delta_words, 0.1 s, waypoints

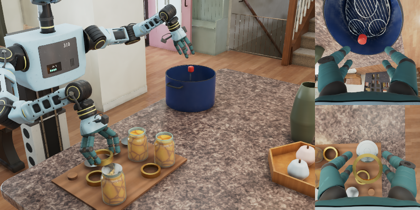R -185 636 986, 34 89 -29, -66 0 -75, 65, tips 19 -41 131, 19 41 131, -19 42 131, -19 -42 131. L 134 538 1774, 42 91 4, -29 9 95, 75, tips 19 46 131, 19 -46 131, -19 -46 131, -19 46 131. Base. Camera 808, -1 42 91, 100 2 0

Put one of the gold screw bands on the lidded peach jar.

R right 21 down 3 near 19 tipaway 0 close 1t500501500i500500500m500487499r500513499 L right 0 tipaway 0t500500500i500499500m500501500r500500500 B500500500
